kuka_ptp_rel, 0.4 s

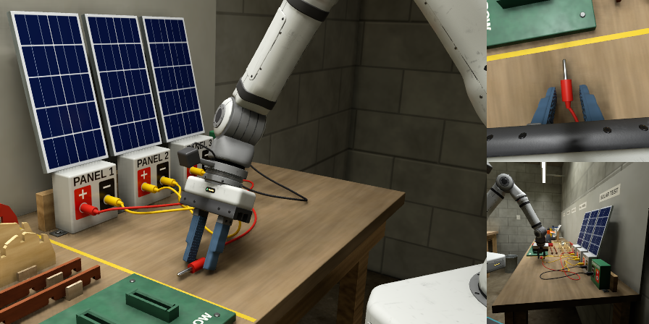R joints -39 31 120 47 35 -121, 363 361 17, -22 36 -91, 87 49 -1, 32. Torso joints 430. Camera -330 595 375, 88 -39 -26, -39 -92 3

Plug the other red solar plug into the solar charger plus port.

PTP_REL {A1 0.02, A2 0.21, A3 -0.07, A4 0.15, A5 -0.03, A6 -0.21}
GRIP(0.4)
